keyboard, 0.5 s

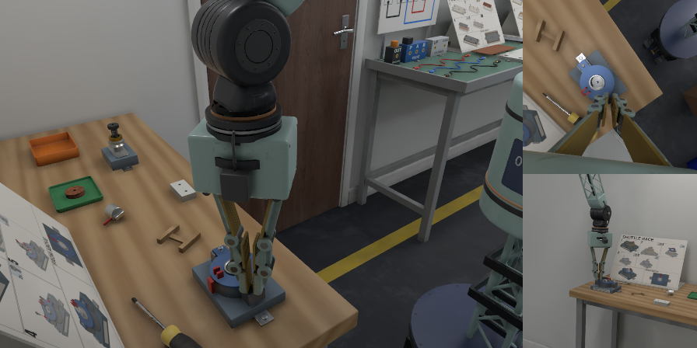R -23 419 442, 1 100 0, 98 0 -21, 8. Base. Camera 487, -1 49 87, 100 2 0

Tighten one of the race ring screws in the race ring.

> r1 e44 x3
